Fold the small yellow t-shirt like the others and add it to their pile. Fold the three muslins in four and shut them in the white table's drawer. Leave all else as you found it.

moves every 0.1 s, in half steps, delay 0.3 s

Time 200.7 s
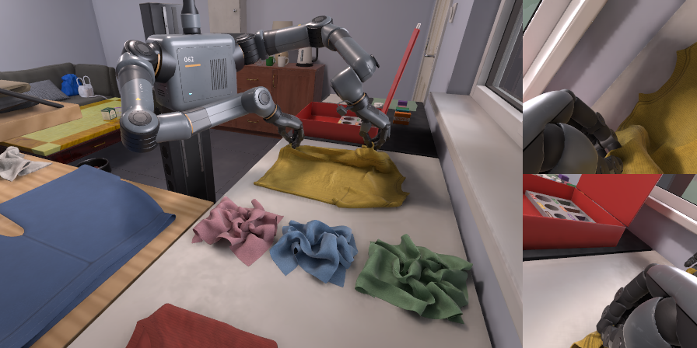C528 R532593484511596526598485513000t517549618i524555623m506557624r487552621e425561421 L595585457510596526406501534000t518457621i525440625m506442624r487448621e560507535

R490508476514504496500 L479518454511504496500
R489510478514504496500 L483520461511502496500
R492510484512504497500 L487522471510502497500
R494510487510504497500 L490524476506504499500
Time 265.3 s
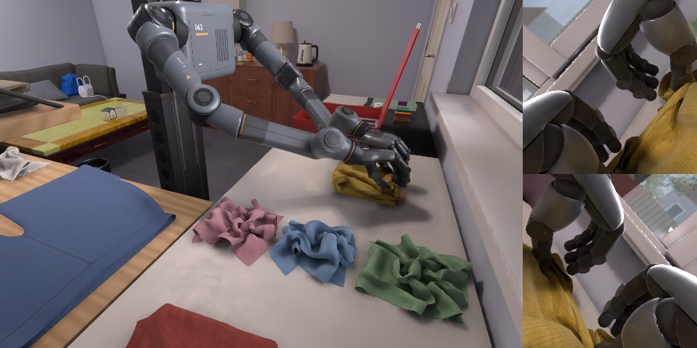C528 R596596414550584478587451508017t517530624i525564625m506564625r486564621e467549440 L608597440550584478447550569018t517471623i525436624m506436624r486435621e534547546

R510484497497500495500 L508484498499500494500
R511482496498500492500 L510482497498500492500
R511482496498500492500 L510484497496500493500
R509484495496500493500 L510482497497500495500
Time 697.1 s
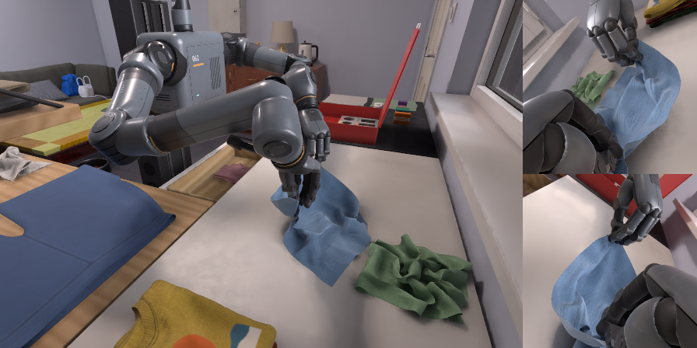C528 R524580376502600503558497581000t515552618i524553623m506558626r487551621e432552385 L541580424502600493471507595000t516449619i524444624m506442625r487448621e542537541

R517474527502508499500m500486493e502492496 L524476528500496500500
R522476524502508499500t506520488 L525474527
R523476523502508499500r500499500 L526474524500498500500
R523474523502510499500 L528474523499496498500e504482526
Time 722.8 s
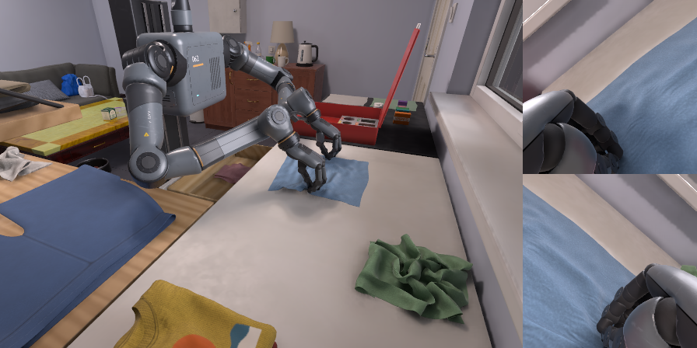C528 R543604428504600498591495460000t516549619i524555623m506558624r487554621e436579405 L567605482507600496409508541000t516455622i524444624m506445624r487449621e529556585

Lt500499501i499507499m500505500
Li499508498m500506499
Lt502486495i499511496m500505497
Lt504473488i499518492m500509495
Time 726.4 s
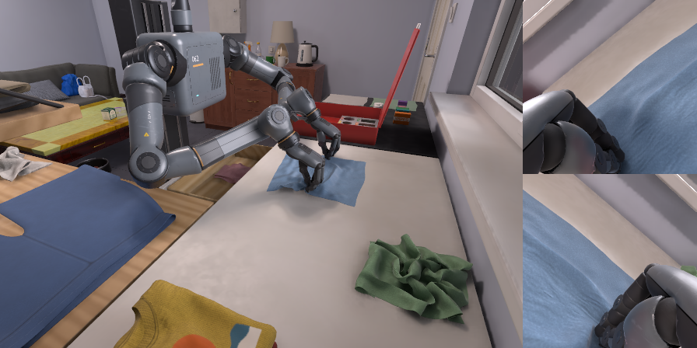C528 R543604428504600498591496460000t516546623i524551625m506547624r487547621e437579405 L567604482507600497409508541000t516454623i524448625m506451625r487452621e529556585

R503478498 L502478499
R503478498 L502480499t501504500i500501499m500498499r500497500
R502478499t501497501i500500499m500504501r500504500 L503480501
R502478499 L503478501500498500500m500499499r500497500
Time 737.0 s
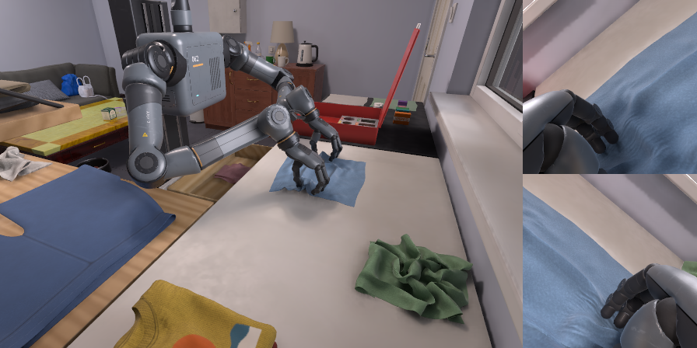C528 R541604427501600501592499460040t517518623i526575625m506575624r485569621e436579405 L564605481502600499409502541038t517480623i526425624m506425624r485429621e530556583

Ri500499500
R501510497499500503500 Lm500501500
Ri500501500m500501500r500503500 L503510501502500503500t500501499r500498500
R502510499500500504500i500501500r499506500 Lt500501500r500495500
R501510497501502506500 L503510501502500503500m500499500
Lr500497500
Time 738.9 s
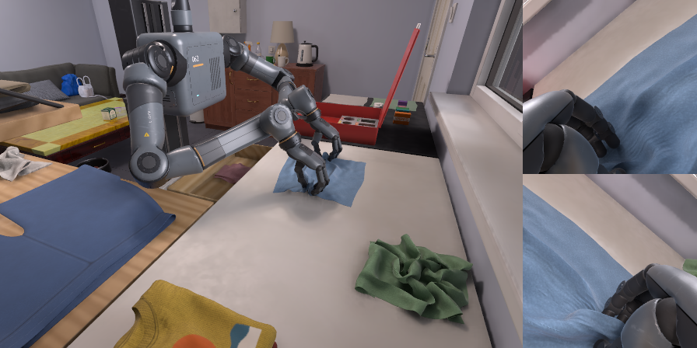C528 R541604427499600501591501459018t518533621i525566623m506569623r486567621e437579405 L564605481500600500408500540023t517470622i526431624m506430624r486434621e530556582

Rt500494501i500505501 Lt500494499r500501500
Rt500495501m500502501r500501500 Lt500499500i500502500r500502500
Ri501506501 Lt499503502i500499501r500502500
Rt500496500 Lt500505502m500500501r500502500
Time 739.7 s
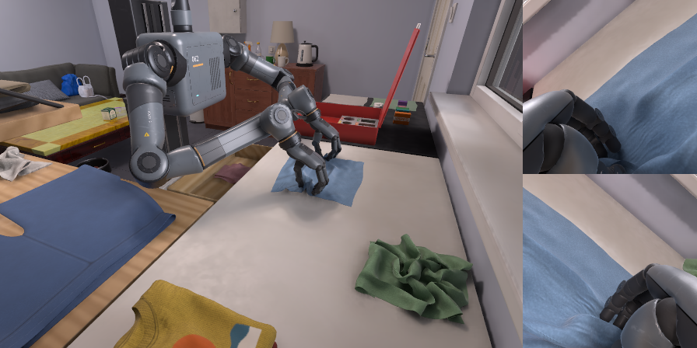C528 R541604427499600501591501459031t517522623i526569624m506569624r485570621e437579405 L564605481500600500408500540015t517466622i525436623m506434623r486437621e530556582

Rt500502500i500501500m500501500r500495500 Lt500496499i500502500m500502500
Rt501517497i499492498m500496499r501494500 Lt501486496i499507498m500505499
R499510498t503529491i499485495m500492497 L500510500t502478492i499512496m500507498r500501500
Rt503530489i499483495m500491497 Lt502483494i499509498
Rt502522491i499487496m500492498r500497500 Lt502488495i499507498m500504499r500502500
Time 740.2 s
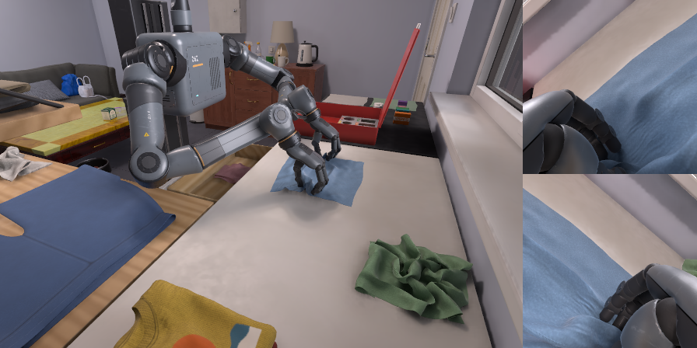C528 R541604427499600501591501459026t517526623i525569624m506569624r486566621e437579405 L564605481500600500408500540010t517464621i525438623m506436623r486439621e530556582

R500504500t501510497i499492498m500496500r500496500 L499508503t502491497i500506499m500503500r500502500
R502506499t501504499i500495499m500498501r500496500 Lt501495498i500505499r500503500
Rt500500501i500496500r500496500 Lt500499500i500503500m500500501
R500508500t500497502i500497500m500499501r500496500 Lt500501501i500501500r500502500
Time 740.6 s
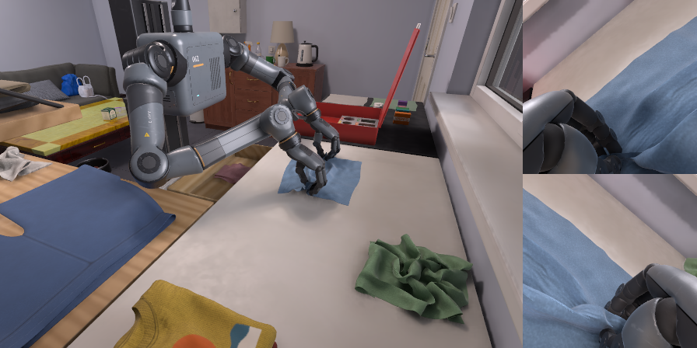C528 R541604427499600501591502459000t518545618i525559622m506560622r486562621e437579405 L564605481500600500408499540000t518456620i525442622m506441622r486441621e530556582

Rt499495503i500499501m500500501 Lt500503502i500500501m500499501
Rt500495502i500501501m500501501r500499500 Lt500504502i500499501
Rt499493502i500504501m500503501r500503500 Lt500506501i500497501m500498501r500498500
Rt499491502i501506501m500504501r499506500 Lt500508502i500496502m500497502r500496500
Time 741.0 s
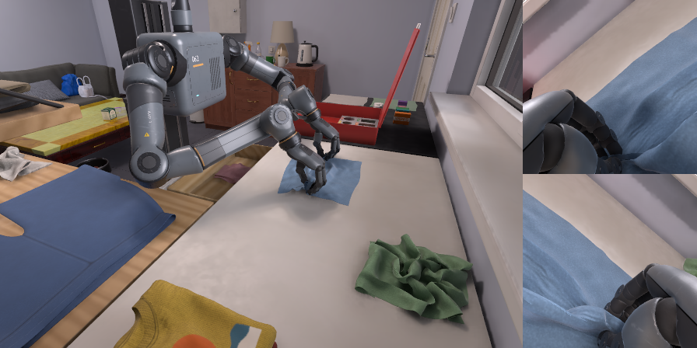C528 R541604427499600501591502459001t518541621i524557623m506559623r486558621e437579405 L564605481500600500408500540000t517458621i524443623m506441623r487443621e530556582

Rt499491502i501506502m500505502r499506500 Lr500495500
Rt499491502i501506502m500505502 Lt499507502i500495502
Ri500504502m500502502r500500499 Lt499505501i500496501m500498501r500499500
Rr500499500 Lt499504501i500496501r500501500
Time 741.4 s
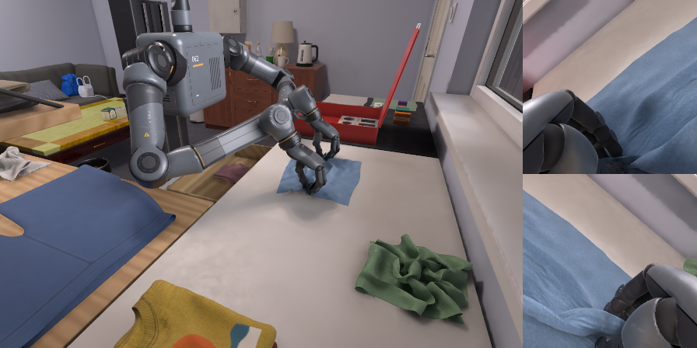C528 R541604427499600501591502459009t517535622i525560623m506561623r486562621e437579405 L564605481500600500408500540006t517464623i524442624m506440624r486440621e530556582

R502510499t500497501m500502501 Lr500501500
Rt501505499i500499500m500499500r500495500 L500510500t500498499i500500501m500500501r500505500
R502508499t502516496i499493498m500497499r501494500 Lt501490497i500505498m500502499r501506500
Rt503524492i499489496m500494498 Lt502482494i499509497m500504498
Ri499490496r500497500 Lt502484494m500504498
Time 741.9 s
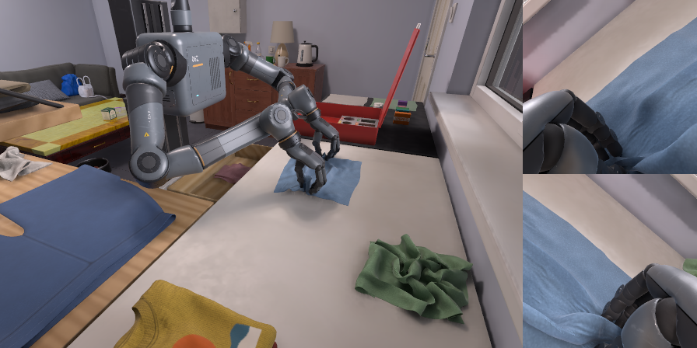C528 R541604427499600501591502459015t516530624i525561625m506562624r486562621e437579405 L564605481500600500408499540009t517466623i525441624m506440624r486440621e530556582

Rt502519491i499489495m500494498r500498500 Lt503479490i499512495m500506498
R500506500 Lt503478489
R500508500t502518492i499488496 Lt503480491r500501500
Rt502517492i499489496r500499500 L499510503t503482492i499512495
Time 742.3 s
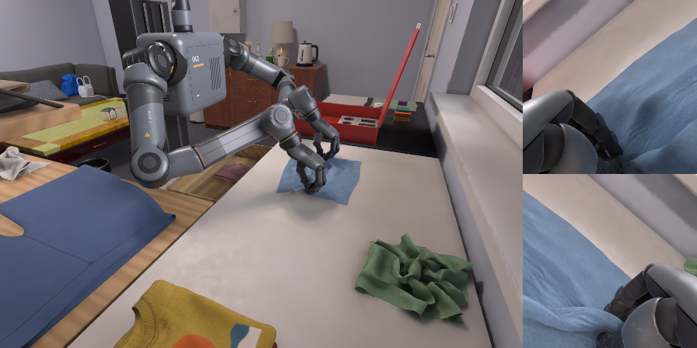C528 R541604427498600501591502459000t518542621i524557623m506558623r487556621e437579405 L564605481500600500408499540000t517458621i524444623m506444622r487445621e530556582

Rt502515494i499490497m500496499 Lt503484493i499511496m500504499r500501500
Rt501513495i499491497r500499500 Lt503487495i499510497m500503499r500501500
Rt503521491i499486495m500494498r500499500 Lt503483493i499512496m500504499r500501500
Rt503521490r500499500 Lr500501500
Rt504526487i499483493m500492497r500499500 Lt505474487i499517492m500507497r500501500
Rt504528485i498482492m500491496r500499500 Lt505472485i498519491m500508496r500502500
Ri498481492r500499500 L501510502
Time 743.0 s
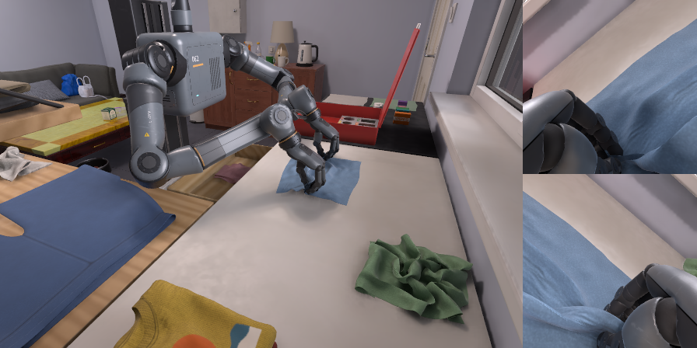C528 R541604427499600501591502459000t518542621i524557624m506557623r487554621e437579405 L564605481500600500408500540000t516457621i524444624m506444623r487447621e530556582

Rt505528485m500491496r500499500
Rr500499500 Lt505472485m500509496
Rr500499500
R499508498t506528485i498481491m500490496r500499500
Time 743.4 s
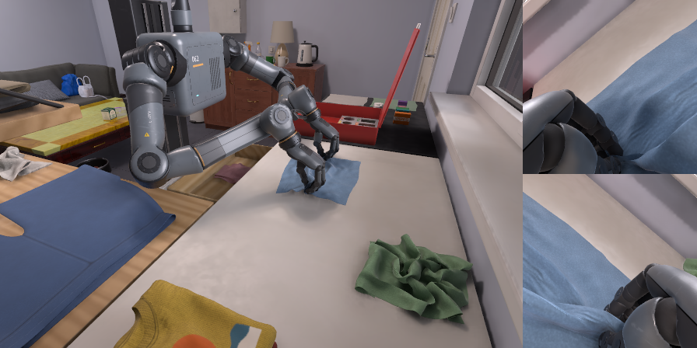C528 R541604427499600501591502459000t516543621i524556624m506557623r487552621e437579405 L564605481500600500408500540000t516457621i524444624m506444623r487449621e530556582

Li498520491
hold
Rr500499500
Lt505471484
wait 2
R502506499 L501508502
R502496499 L501500502
R502486499 L501488502
R502476499500498500500t506528485i498480491 L503476501r500501500
R499472498499498498500 L503472501
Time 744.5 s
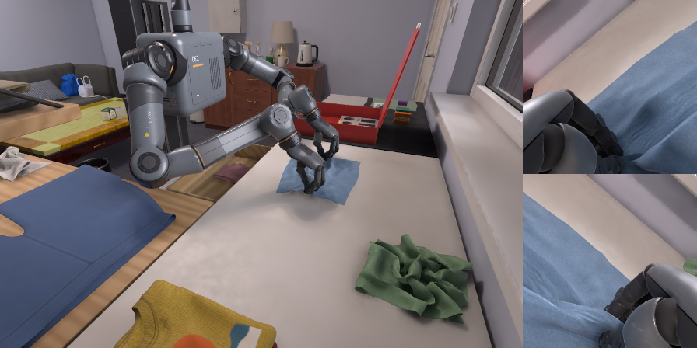C528 R541604427498600501591502459000t516543621i524556624m506556624r487551621e437579405 L564605481499600501408499540000t516457621i524444624m506444624r487449621e530556582

R499472498 L500472500500502500500
R502472499 L501472502
R502474499 L503474501
R502474499499500498500 L503474501
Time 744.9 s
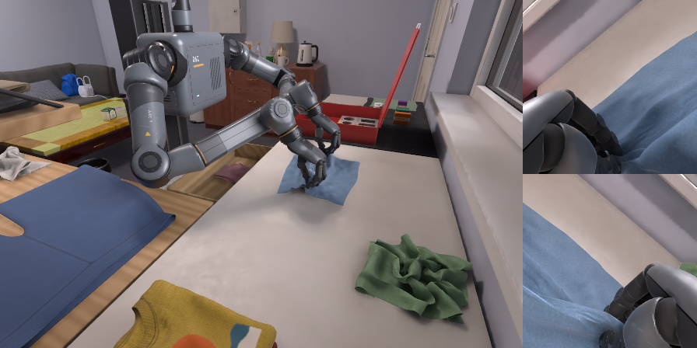C528 R541598426499600501592501460000t515544621i524555624m506556624r487551621e439578404 L564599481499600501409499541000t516457621i524444624m506444624r487449621e531554582

R503474498 L506472499499500498500
R507474496499500498500 L508474498
R510474497499500498500 L510474497501500497500
R510474497499500498500 L512474497
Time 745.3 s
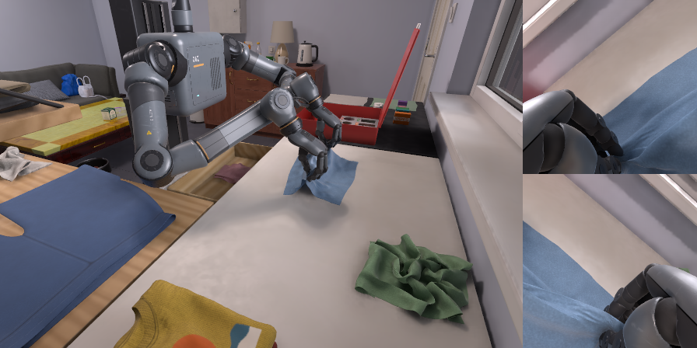C528 R542592426500600500592501460000t515544621i524555624m506556624r487551621e441577404 L565593481499600500409499541000t516457621i524444624m506444624r487449621e532552582

R509474495499500498500 L511474496499500498500
R509474495499500498500 L510474497498500497500e506484499
R508474498499500498500 L510474497
R508474498499500498500 L510474497499500498500
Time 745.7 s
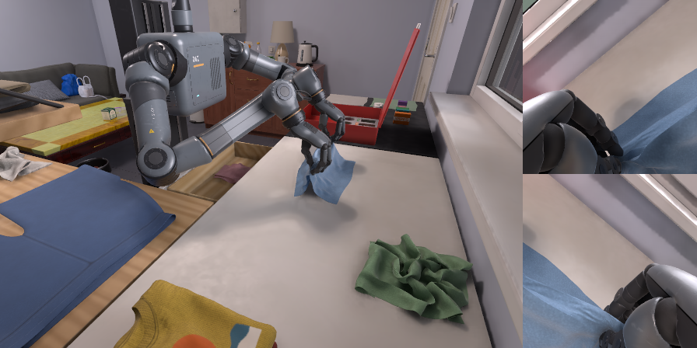C528 R544587425501600500592499460000t515544621i524555624m506556624r487551621e444576403 L568587480501600500409501541000t516457621i524444624m506444624r487449621e534550581

R509474495498500497500 L510474497499500498500
R509474495 L511474498
R509474495499500498500 L511474498499500498500
R509476495499500498500 L511474496498500497500m500510496
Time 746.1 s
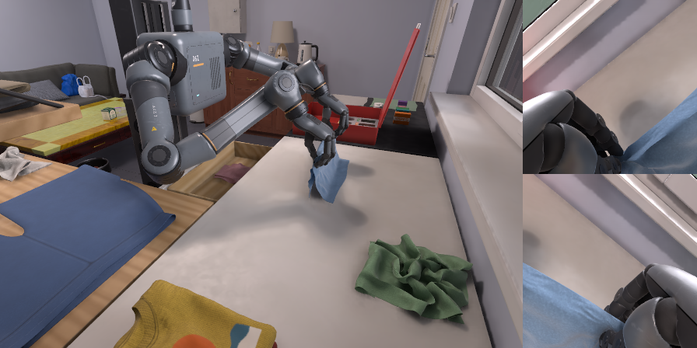C528 R546581424503600499592497460000t515544621i524555624m506556624r487551621e447574403 L570581480503600499409503541000t516457621i524444624m506444624r487449621e535547580

R513480494499500498500 L515480493
R518486491499500498500 L518486491501500497500
R520488490499500498500 L520486490t506471484
R520488490498500497500 L521486492499500498500i498521491
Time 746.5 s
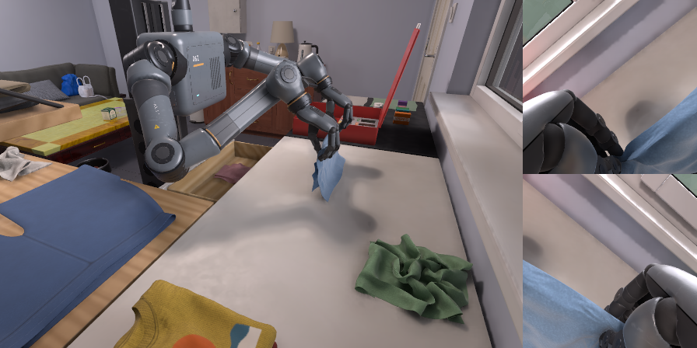C528 R548576423504600498592496460000t515544621i524555624m506556624r487551621e450572402 L572576479504600498409504541000t516457621i524444624m506445624r487449621e536545579

R520486490 L521488492498500497500
R520488490 L520486490t506470484
R520488490501500497500 L520486490499500498500i498521490m500510495r500501500
R521488492500500496500 L521488492499500498500
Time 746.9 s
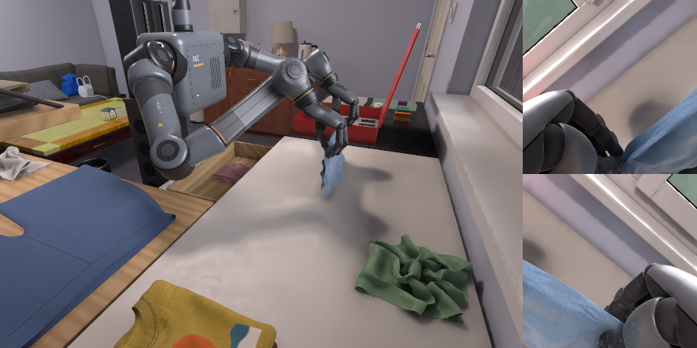C528 R553573421506600497592494460000t515544621i524555624m506556624r487551621e454570402 L577573477506600498409506541000t516457621i524445625m506445624r487449621e537544577

R521488492 L519488493498500497500
R519488493499500498500 L519486493
R518488491499500498500 L520486490499500498500
R520488490499500498500 L520488490499500498500
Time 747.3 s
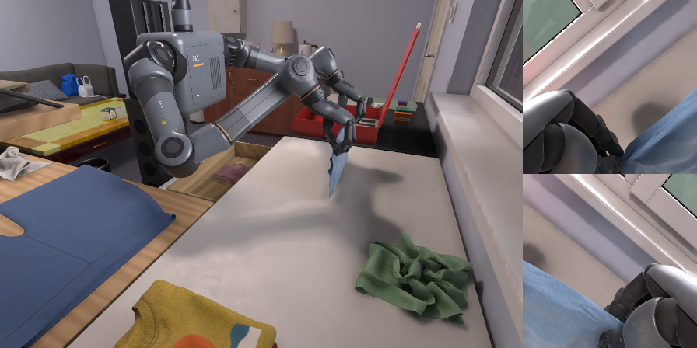C528 R557570419507600497591492460000t515544621i524555624m506556624r487551621e457569402 L582571475507600497409508541000t516457622i524445625m506445624r487450621e538543574

R518492491499500498500 L516492492
R515498493 L515498493
R513500494 L513500494
R513500494e507492496 L513500494e503492493
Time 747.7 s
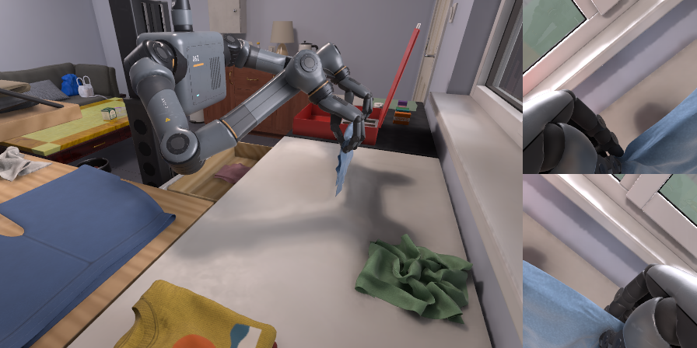C528 R562568417508600496591491460000t515544621i524555624m506556624r487551621e460567402 L586568473508600496409509541000t516457622i524445625m506445624r487450621e539542572

R513500494 L513500494
R512500493 L513500494
L507500496
R502498499
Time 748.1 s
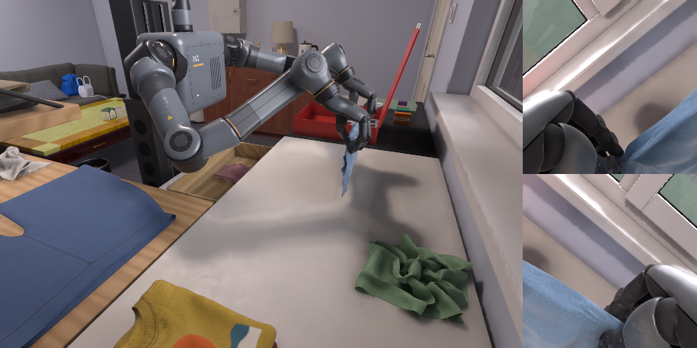C528 R565568416508600496591491460000t515544621i524555624m506556624r487551621e462565402 L589568471508600496409509541000t516457622i524445625m506445624r487450621e540541570

hold
hold
hold
hold
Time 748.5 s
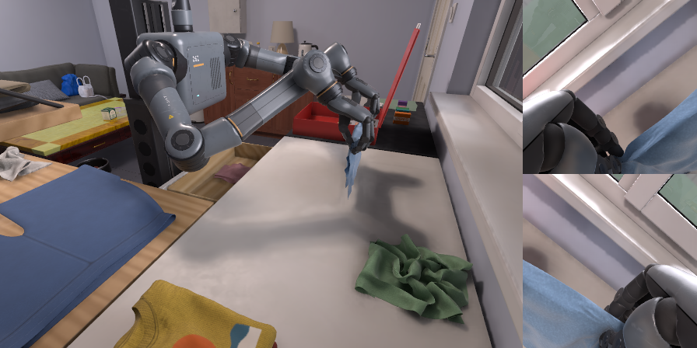C528 R566568415509600496591491460000t515544621i524555624m506556624r487551621e463565402 L590568471508600496409509541000t516457622i524445625m506445624r487450621e540541569

hold
hold
hold
hold
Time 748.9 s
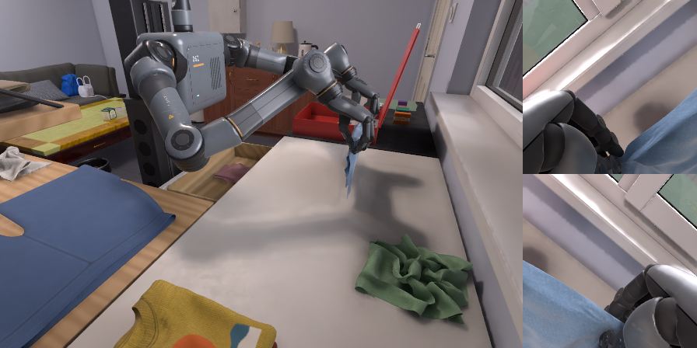C528 R566568415509600496591491460000t515544621i524555624m506556624r487551621e463565402 L590568471508600496409509541000t516457622i524445625m506445624r487450621e540541569

hold
hold
hold
hold
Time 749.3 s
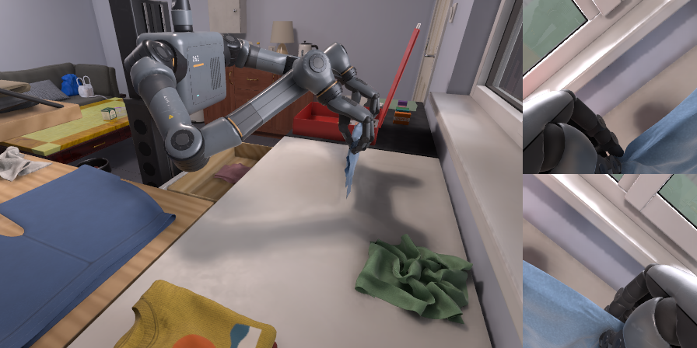C528 R566568415509600496591491460000t515544621i524555624m506556624r487551621e463565402 L590568471508600496409509541000t516457622i524445625m506445624r487450621e540541570

hold
R492506502 L493506504
R487514506 L487512506
R484516508 L484514508
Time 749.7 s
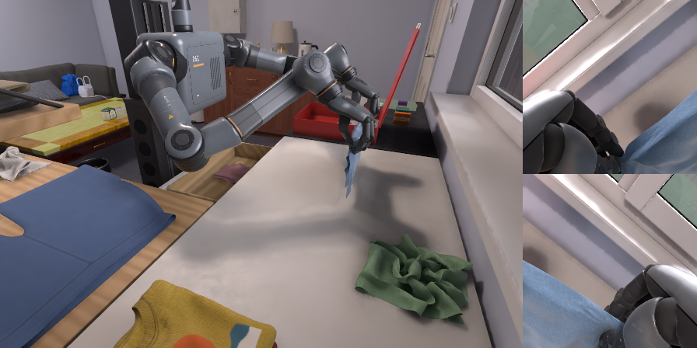C528 R566568415509600496591491460000t515544621i524555624m506556624r487551621e463565402 L590568471508600496409509541000t516457622i524445625m506445624r487450621e540541570

R484514508 L484514508
R484516508 L484516508
R484516508 L485514507
R485516507 L485514507
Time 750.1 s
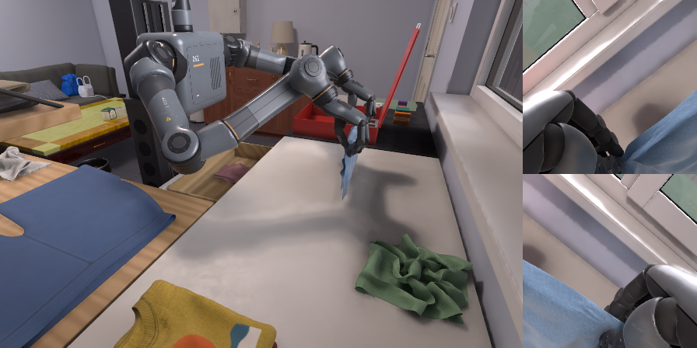C528 R562571417509600496591491460000t515544621i524555624m506556624r487551621e459567402 L587571472508600496409509541000t516457622i524445625m506445624r487450621e539543572

R485514507501502502500 L484516508500498500500
R484516508 L484514508
R482516509 L484514508501500502500
R482514509 L484516508
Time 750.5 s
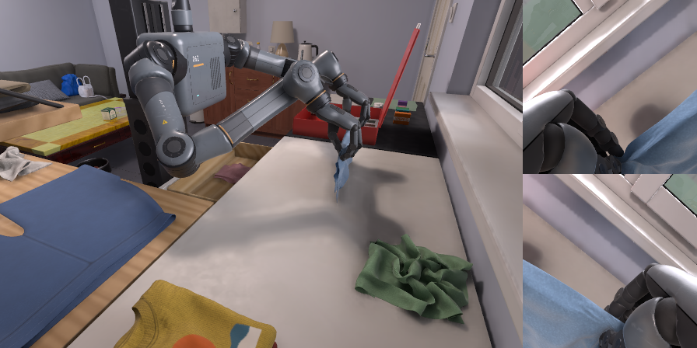C528 R559574418508600496591491460000t515544621i524555624m506556624r487551621e456569402 L583574474509600496409509540000t516457622i524445625m506445624r487450621e538545574

R484514508 L484516508
R484514508501500502500 L484514508
R483514506 L482514509501500502500
R483514506 L482514509
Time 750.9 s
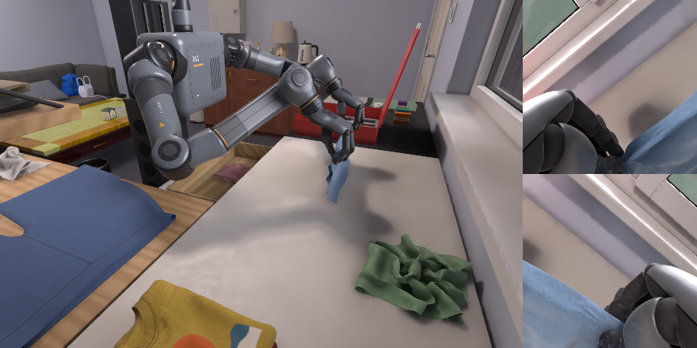C528 R555578420508600496591491460000t515544621i524555624m506556624r487551621e453572403 L580578475508600497409509540000t516457622i524445625m506445624r487450621e537546576

R484516508 L483514506
R484516508501500502500 L484516508
R481516507 L484516508501500502500e496500509
R482514509 L484516508
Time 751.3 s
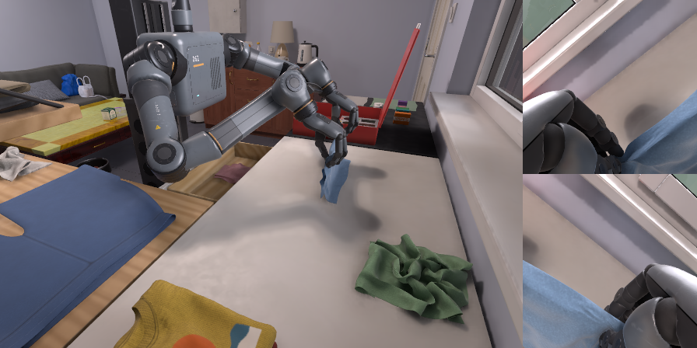C528 R552581422507600497591492460000t515544621i524555624m506556624r487551621e449573403 L576581477507600497409508540000t516457622i524445625m506445624r487450621e536548578

R484514508 L484514508
R483516506 L484516508
R484514508501500502500 L484516508501500502500
R484514508 L484514508
